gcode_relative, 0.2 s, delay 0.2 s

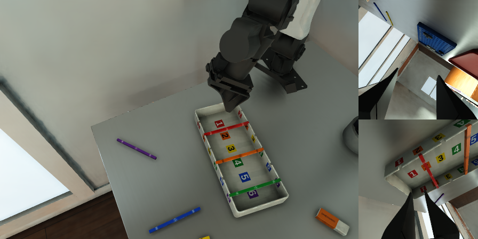R 308 -163 82, 46 1 -89, 29 94 16, 24. L 271 333 139, 89 -19 -40, 2 92 -40, 75. Camera 528 177 584, -15 -55 -82, -95 31 -4

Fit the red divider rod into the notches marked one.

T1 G91 G1 X-1.1 Y9.4 Z-0.9 A-3.9 B-1.5 C4.9 S23.7
